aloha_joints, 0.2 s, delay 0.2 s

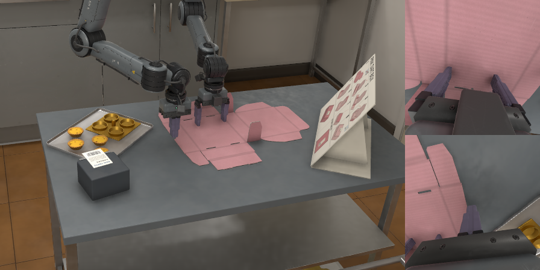R joints -23 3 7 110 -65 -84 -84, 256 -231 53, 0 0 -100, -61 -79 0, 0. L joints -3 2 -47 87 5 -84 5, 287 -20 15, 0 0 -100, -61 -79 0, 94. Torso joints 593. Base. Camera 1051 -1632 1006, -38 77 -51, 88 47 6
[-0.052, 0.043, -0.828, 1.524, 0.081, -1.458, 0.092, 1.00, -0.401, 0.046, 0.127, 1.924, -1.130, -1.474, -1.458, 0.00, 0.593, 0.000, 0.000, 0.000]

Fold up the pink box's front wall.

[-0.052, 0.042, -0.828, 1.500, 0.081, -1.436, 0.093, 1.00, -0.383, 0.199, -0.013, 1.852, -1.015, -1.364, -1.392, 0.01, 0.592, 0.000, 0.000, 0.000]
